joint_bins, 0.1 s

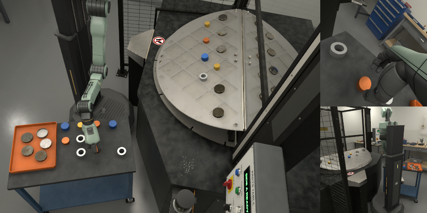R joints 72 15 93 13 -74 -21, 320 -536 796, 0 0 -100, 63 -77 0, 62, tips 19 15 148, 31 97 150, 8 97 150, -13 49 79. Torso joints 624. Base. Camera 842 -1142 2292, -15 56 -81, 92 39 9

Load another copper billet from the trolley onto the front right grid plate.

128 127 123 128 134 127 121 128 129 128 128 126 128 128 126 128 128 128 128 128 128 128 128
